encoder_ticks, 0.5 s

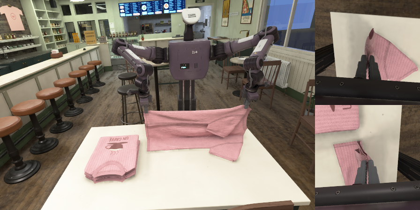R joints 122 51 -135 107 -77 23 44, 403 -300 246, -25 -2 -97, -97 -6 25, 3. L joints 130 55 -143 111 -74 25 49, 383 322 246, -25 -2 -97, 97 6 -25, 4. Torso joints 832. Base. Camera 1416 -132 752, -90 -8 -42, -6 100 -7
3439,2631,516,3269,1169,2314,2551,3,3522,2676,417,3307,1201,2327,2603,4,832,0,0,2048

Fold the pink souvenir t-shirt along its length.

3345,2524,501,3109,1242,2338,2515,1,3365,2603,489,3139,1228,2322,2548,1,831,0,0,2048
